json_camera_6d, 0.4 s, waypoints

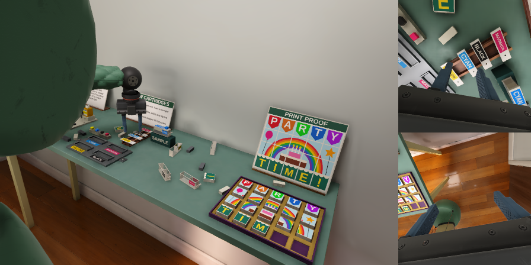R 570 67 464, -7 90 42, 85 28 -45, 110. L -273 -16 1064, -6 91 42, 97 -4 23, 47. Base. Camera 511, 7 -90 -42
{"right": {"position": [0.570, 0.067, 0.464], "rotation": [0.524, -0.326, 0.787, 0.849, 0.279, -0.449], "gripper": 0.110}, "left": {"position": [-0.273, -0.016, 1.064], "rotation": [-0.230, -0.422, 0.877, 0.971, -0.042, 0.234], "gripper": 0.047}, "base": [0.000, 0.000, 0.000]}

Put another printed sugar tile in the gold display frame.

{"right": {"position": [0.569, 0.067, 0.464], "rotation": [0.524, -0.326, 0.787, 0.849, 0.280, -0.449], "gripper": 0.110}, "left": {"position": [-0.357, -0.055, 1.144], "rotation": [-0.410, -0.412, 0.814, 0.910, -0.120, 0.398], "gripper": 0.047}, "base": [0.000, 0.000, 0.000]}
